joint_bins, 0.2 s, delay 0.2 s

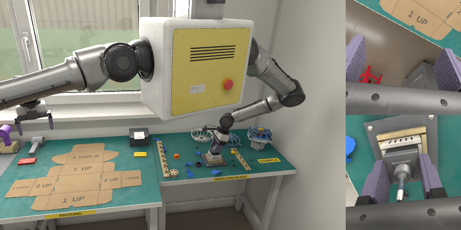R joints -17 61 -36 111 45 -45 -34, 226 -344 846, 9 24 -97, 94 -34 0, 42. L joints -8 79 -6 117 74 -83 27, 360 479 1099, 0 0 -100, 0 -100 0, 94. Torso joints 543. Base. Camera -605 426 1540, 79 -46 -41, -49 -87 3

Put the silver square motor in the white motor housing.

128 127 128 127 128 128 128 91 128 128 128 128 128 128 128 255 128 128 128 128
